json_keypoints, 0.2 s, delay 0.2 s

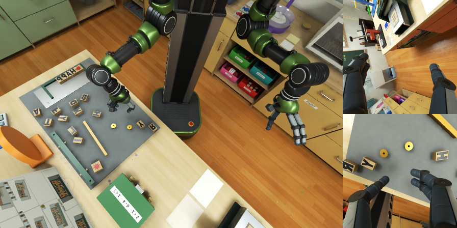R 318 -361 110, 6 -6 -100, -24 -97 5, 46, tips 0 -32 145, 12 31 146, -12 31 147. L 495 295 301, 77 14 -62, -61 -9 -78, 126, tips 0 75 145, 12 -74 147, -12 -74 147. Base. Camera 679 -203 869, -41 10 -91, 2 99 10
{"right": {"points": [310.4, -353.6, 229.3, 325.4, -329.4, 108.2, 309.7, -393.1, 111.4], "thumb": [0.0, -31.8, 145.3], "index": [11.5, 30.8, 146.5], "middle": [-11.5, 31.2, 146.7]}, "left": {"points": [402.4, 278.9, 375.6, 450.4, 288.3, 243.9, 539.9, 302.2, 358.5], "thumb": [0.0, 75.2, 145.4], "index": [11.5, -74.0, 146.6], "middle": [-11.5, -74.0, 146.6]}, "base": [0.0, 0.0, 0.000]}

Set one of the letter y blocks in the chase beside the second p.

{"right": {"points": [362.0, -281.2, 239.3, 385.2, -257.8, 119.3, 338.8, -304.9, 119.4], "thumb": [0.0, -31.4, 145.3], "index": [11.5, 31.1, 146.5], "middle": [-11.5, 30.7, 146.5]}, "left": {"points": [402.5, 278.9, 375.7, 450.3, 288.2, 244.0, 540.0, 302.1, 358.5], "index": [11.5, -74.1, 146.5], "middle": [-11.5, -74.1, 146.5]}, "base": [0.1, 0.1, 0.000]}
